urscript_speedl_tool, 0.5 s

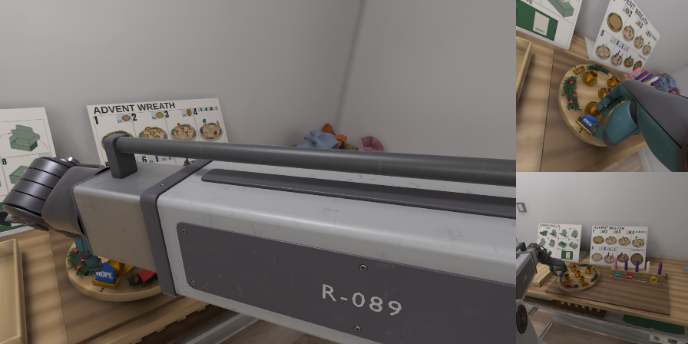R -244 394 410, -1 100 0, -1 0 100, 25, tips 15 29 121, 23 70 123, 7 67 123, -8 29 69, -17 31 61. Base. Camera 493, 4 43 90, 100 -10 0

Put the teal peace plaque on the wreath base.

speedl(in_tool([-0.084, 0.142, -0.027, 0.00, 0.00, -0.30]), a=5)
rq_move(186)
set_thumb([0.000, 0.000, 0.000])
set_index([0.000, -0.005, 0.000])
set_middle([0.000, 0.000, 0.000])
set_ring([0.000, 0.004, 0.016])
set_little([-0.001, 0.002, 0.005])
set_base([0.000, 0.000, 0.000])
